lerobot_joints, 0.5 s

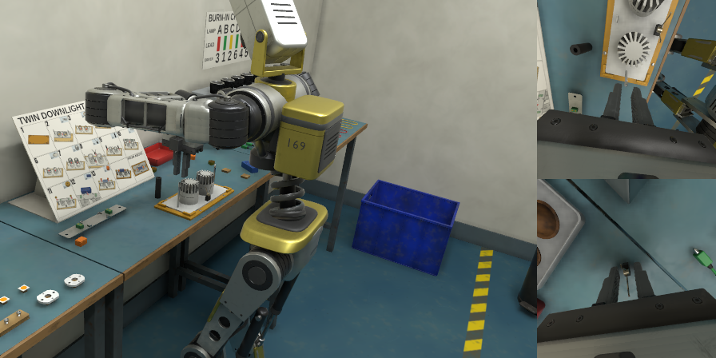R joints 52 55 -50 42 -112 71 19, 488 -585 24, 13 -9 -99, -60 -80 0, 24. L joints 86 10 -97 110 -97 84 9, 312 -32 128, 0 0 -100, -100 3 0, 17. Torso joints 440. Base. Camera -421 1150 713, 33 -86 -38, -90 -41 13
{"right_j1.pos": 51.6, "right_j2.pos": 55.2, "right_j3.pos": -50.1, "right_j4.pos": 42.1, "right_j5.pos": -111.9, "right_j6.pos": 70.6, "right_j7.pos": 18.7, "right_grip.pos": 22, "left_j1.pos": 85.8, "left_j2.pos": 9.7, "left_j3.pos": -97.4, "left_j4.pos": 109.9, "left_j5.pos": -97.0, "left_j6.pos": 83.8, "left_j7.pos": 9.4, "left_grip.pos": 16, "t1.pos": 440.4, "forward.pos": 0.0, "left.pos": 0.0, "turn_left.pos": 0.0}

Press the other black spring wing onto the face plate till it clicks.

{"right_j1.pos": 51.4, "right_j2.pos": 54.5, "right_j3.pos": -50.2, "right_j4.pos": 41.0, "right_j5.pos": -111.9, "right_j6.pos": 69.7, "right_j7.pos": 18.3, "right_grip.pos": 0, "left_j1.pos": 87.6, "left_j2.pos": 34.3, "left_j3.pos": -98.0, "left_j4.pos": 115.1, "left_j5.pos": -96.0, "left_j6.pos": 82.7, "left_j7.pos": -10.2, "left_grip.pos": 16, "t1.pos": 440.4, "forward.pos": -0.1, "left.pos": 0.0, "turn_left.pos": 0.0}
